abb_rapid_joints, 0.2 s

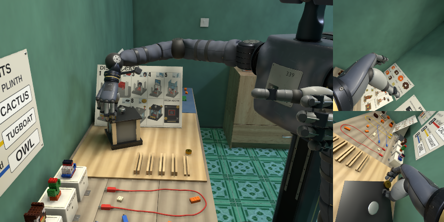R joints 84 61 -90 74 119 -62 -57, 589 -362 153, 0 0 -100, 50 87 0, 31, tips 15 24 124, 24 70 125, 6 70 125, -10 41 66, -22 39 59. L joints 25 19 16 140 0 -65 95, 516 363 482, 95 -28 14, -25 -94 -22, 96, tips 15 12 123, 21 -106 124, 4 -106 125, -13 -107 122, -28 -104 102. Torso joints 694. Base. Camera 792 610 608, -37 -84 -40, -92 40 3
T_ROB_R: MoveAbsJ [84.4,61.5,-89.9,73.7,119.1,-61.6,-56.7], vmax, fine, tool0;
T_ROB_R: g_MoveTo 30.8;
T_ROB_R: Set_thumb [15.0,24.0,123.9];
T_ROB_R: Set_index [23.7,69.9,125.2];
T_ROB_R: Set_middle [6.3,69.5,124.9];
T_ROB_R: Set_ring [-9.9,40.5,66.4];
T_ROB_R: Set_little [-21.6,39.2,59.3];
T_ROB_L: MoveAbsJ [24.6,19.2,16.2,139.7,-0.4,-64.8,95.2], vmax, fine, tool0;
T_ROB_L: g_MoveTo 96.0;
T_ROB_L: Set_thumb [15.0,12.0,123.1];
T_ROB_L: Set_index [21.1,-105.6,124.2];
T_ROB_L: Set_middle [4.0,-106.2,125.3];
T_ROB_L: Set_ring [-12.6,-106.9,121.5];
T_ROB_L: Set_little [-28.2,-104.4,102.2];
Set_torso [694.4];
Set_base [0.0,0.0,0.0];

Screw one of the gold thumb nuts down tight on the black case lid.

T_ROB_R: MoveAbsJ [82.9,53.0,-86.2,58.7,123.8,-79.8,-82.3], vmax, fine, tool0;
T_ROB_R: g_MoveTo 29.6;
T_ROB_R: Set_thumb [15.5,24.5,123.9];
T_ROB_R: Set_index [23.6,69.2,125.4];
T_ROB_R: Set_middle [6.3,68.5,124.9];
T_ROB_R: Set_ring [-9.9,40.5,66.5];
T_ROB_R: Set_little [-21.4,39.2,59.4];
T_ROB_L: MoveAbsJ [24.5,19.2,16.3,139.7,-0.4,-64.7,95.2], vmax, fine, tool0;
